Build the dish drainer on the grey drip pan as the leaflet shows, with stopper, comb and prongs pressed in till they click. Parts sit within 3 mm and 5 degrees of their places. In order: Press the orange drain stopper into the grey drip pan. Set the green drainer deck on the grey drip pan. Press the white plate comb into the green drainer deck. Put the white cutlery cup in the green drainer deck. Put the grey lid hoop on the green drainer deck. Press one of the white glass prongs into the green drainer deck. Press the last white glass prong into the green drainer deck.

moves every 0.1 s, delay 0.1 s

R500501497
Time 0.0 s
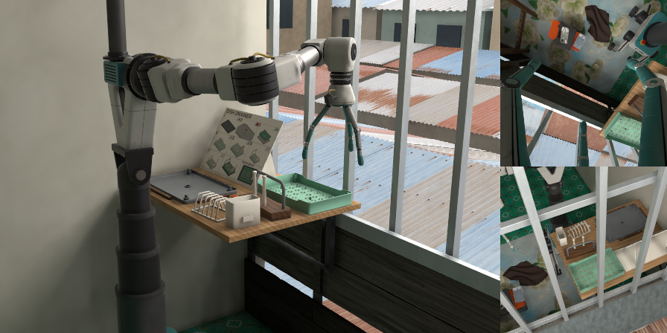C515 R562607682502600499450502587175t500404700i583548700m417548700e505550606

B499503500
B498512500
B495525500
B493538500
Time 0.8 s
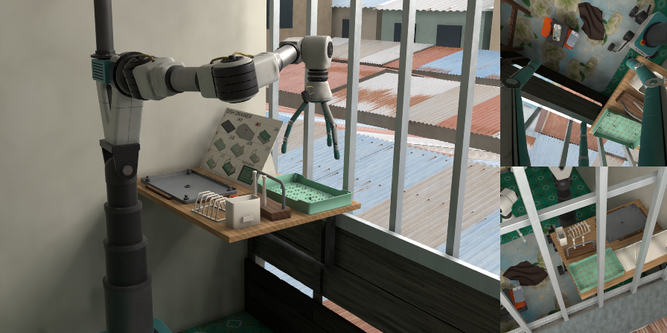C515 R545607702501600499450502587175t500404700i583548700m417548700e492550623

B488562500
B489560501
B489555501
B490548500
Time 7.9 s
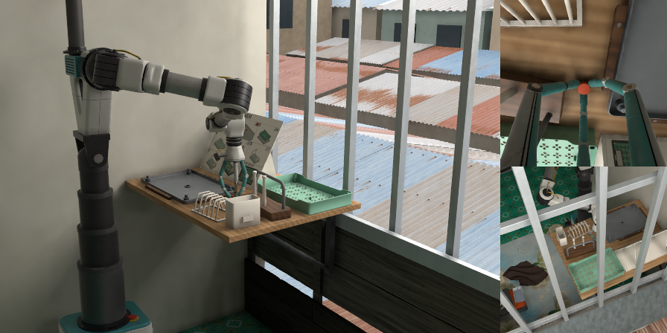C515 R484683822500600500483500599019t500485699i514508699m485508699e490577730

hold
R500494499
R499486500500499500500e501488525
R493480505500498500500
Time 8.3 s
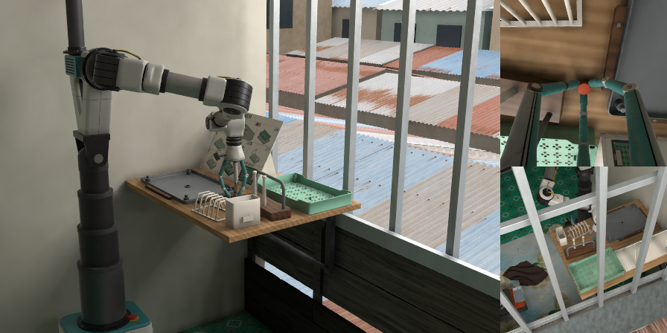C515 R484682822500600500483500599019t500485699i514508699m486508699e490577730

R484480510500496500500
R471483520500493500500
R460485528500490500500
R452489534500488500500
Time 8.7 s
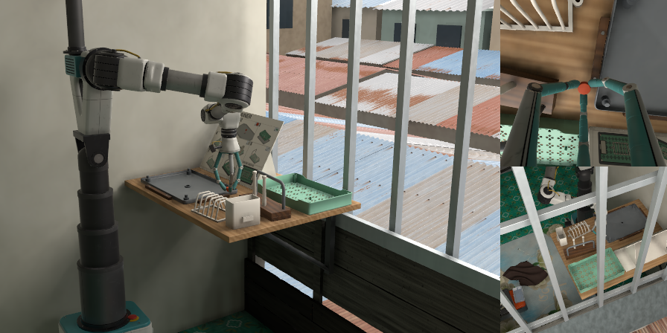C515 R478675826500600500478500598019t500485699i514508699m486508699e491573732

R448493537500487500500e487500572
R448498539500486500500e483502576
R449501540500486500500e478503579
R450504540500486500500e473507579
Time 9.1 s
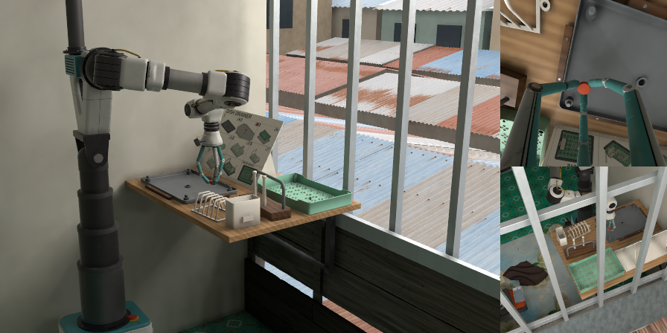C515 R461672840500600500463501593019t500485699i514508699m486508699e489573746

R451506541501487500500e469508577
R454508539501488500500
R458509536501489500500
R467509528501491500500
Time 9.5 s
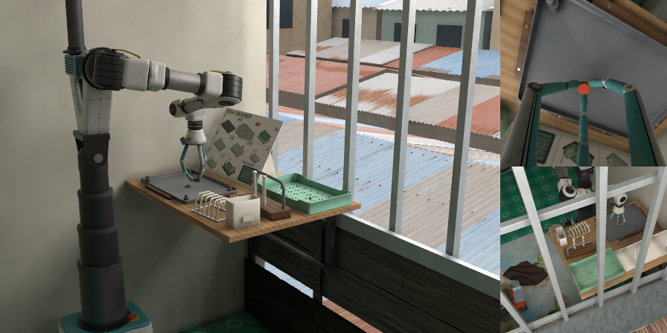C515 R444674854500600500449501586019t500485699i514508699m486508699e484575764

R477508520501493500500
R488506510
hold
hold
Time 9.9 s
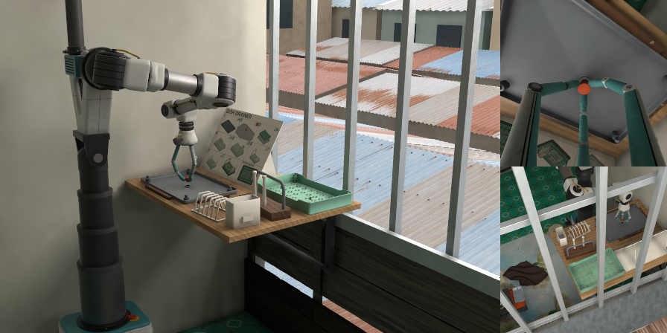C515 R437676862500600500443500582019t500485699i514508699m486508699e478578774

hold
R501505498
R501509498
R501512497
R501513497
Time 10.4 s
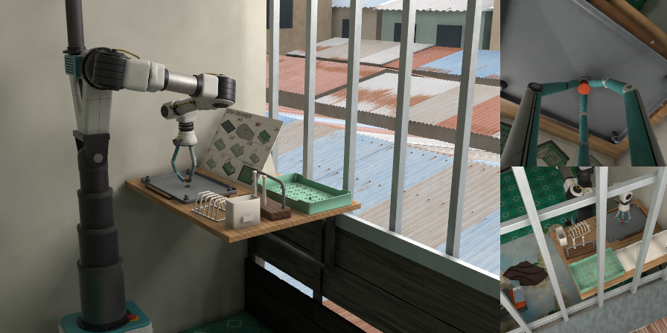C515 R436677862500600500443500582019t500485699i514508699m486508699e478579774

R500512498
R500511498
R501508498
R501505498
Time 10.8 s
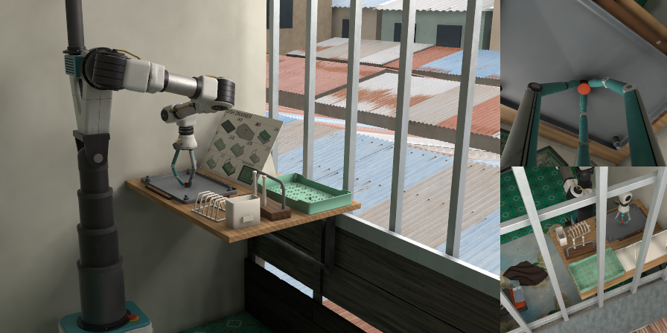C515 R436681862500600500443500582019t500485699i514508699m486508699e477581775

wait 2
Rt500505499i493497498m507496498
Rt500501500i500500501m500500501
Rt500499500i501500500m499501500
Rt500498500i501501500m499501500
Ri502501499m498501499
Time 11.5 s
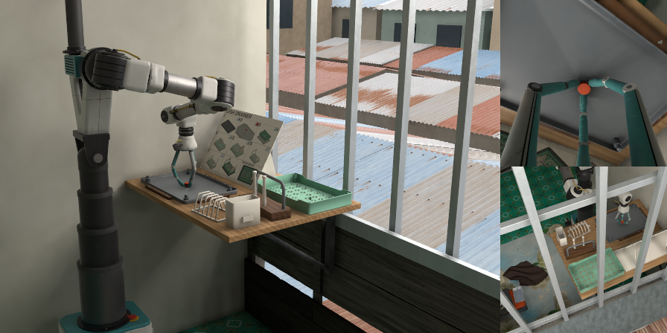C515 R436682862500600500443500582022t500484699i516509700m484509700e477581775

Rt500497500m498501500
Rt500494500i505503500m495503500
Rt500494500i504502500m496502500
hold
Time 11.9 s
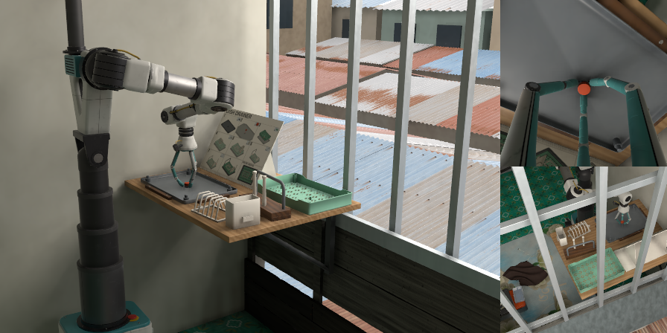C515 R436682862500600500443500582028t500480699i518510699m482511699e477581775

Ri501501500
R501498498t500499500
R501493498
R501488498
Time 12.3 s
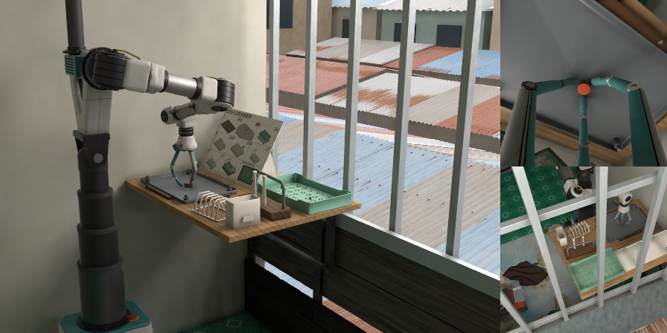C515 R436681862500600500443500582035t500476699i521512699m479512699e477581775

R501486499499500500500
R500489498e485492527
R500494498e484494528
hold
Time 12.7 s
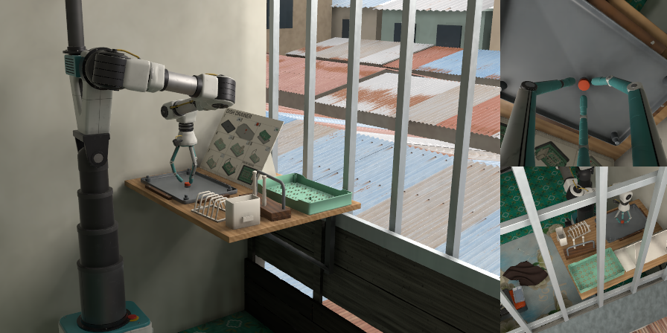C515 R436677862500600500443500582036t500476699i521512699m479512699e478579775

hold
Rt500505500i496498500m504498500
Rt500511500i491495500m509495500
Rt500511500i491495500m509495500
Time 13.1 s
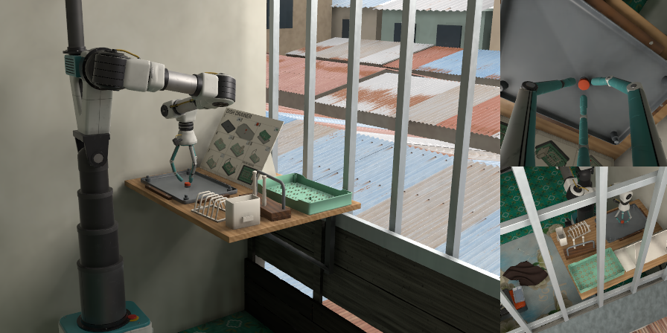C515 R436676862500600499443500582031t500478699i519511699m481511699e478578775

Rt500509497i488493496m512493496
Rt500501500i500500501m501500500
Rt500503499i497498499m504498499
Rt500516494i482489492m519489492
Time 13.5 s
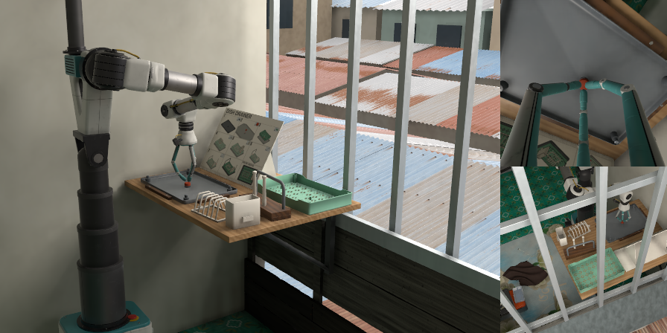C515 R436676862500600499443500582011t500488698i510506698m490506698e478578775

Rt500499501i500500501m499500501
Rt500498503i502501503m498501503
Ri502501503m498501503
Rt500503501i498499501m502499501
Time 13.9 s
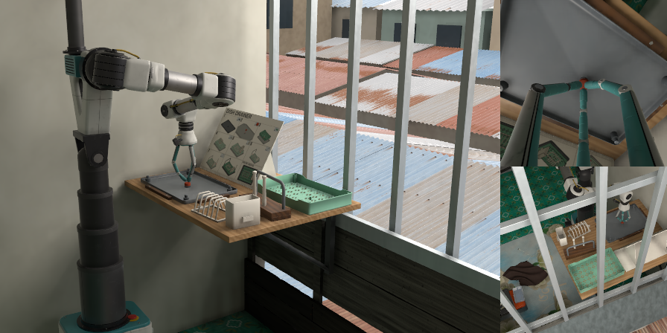C515 R436676862500600499443500582006t500490699i508505699m492504699e478578775

Rt500505500i496498500m504498500
Rt500505500i496498500m504498500
Rt500503499i498499499m502499499
R501504498t500513494i484491492m516491492
R501508498t500507497i491495496m508495496
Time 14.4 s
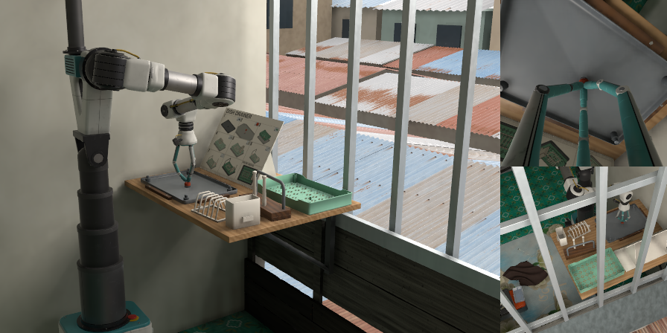C515 R436676862500600499443500582000t500494700i506503700m495503700e478578775

R501513498t500505499i494497498m506496498
R501515498t500504499
R501514498
Rt500519492i476486488m524486488
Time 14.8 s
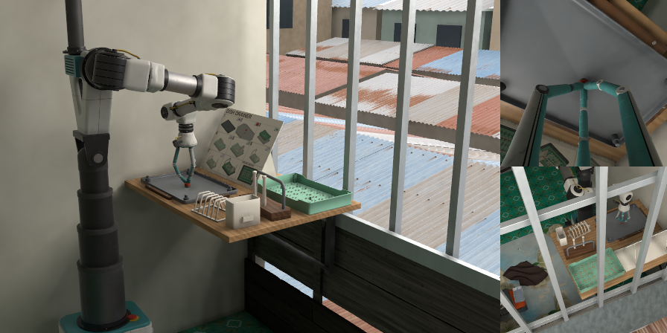C515 R436678862500600499443501582000t500495699i505503699m495503699e478579775

Rt500534483i458476474m541476474
Rt500543476i449471463m551471463
hold
Rt500541477m549471464
